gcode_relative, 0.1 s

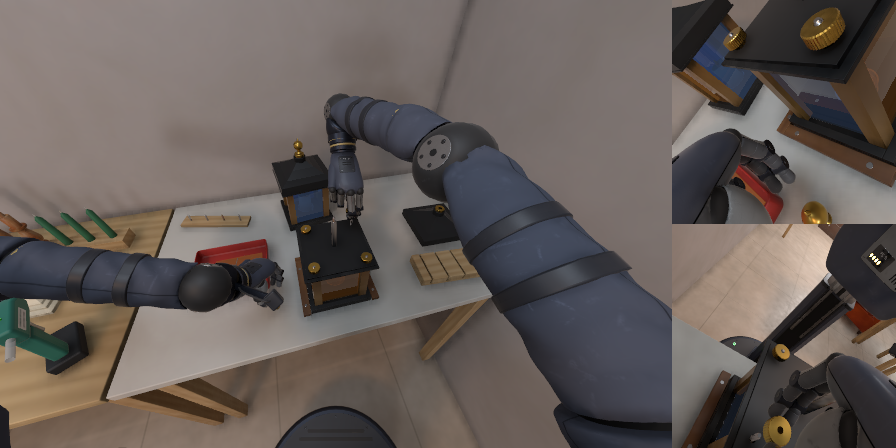R 560 -37 216, 0 0 -100, -99 -12 0, 19, tips 15 28 124, 24 62 125, 7 63 125, -10 43 56, -22 42 51. L 411 161 77, 0 0 -100, -97 26 0, 40, tips 15 -19 124, 24 -74 125, 6 -74 125, -10 -40 66, -21 -39 60. Base. Head 0 45. Camera 132 0 590, 71 0 -70, 0 -100 0

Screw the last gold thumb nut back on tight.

T1 G91 G1 X0.0 Y0.0 Z0.0 A0.1 B0.0 C0.0 S3.6
T1 M100 (thumb) 0.9 2.8 -0.6
T1 M100 (middle) -0.5 -1.2 -0.6
T2 G91 G1 X0.0 Y0.0 Z0.0 A0.0 B0.0 C0.0 S39.5
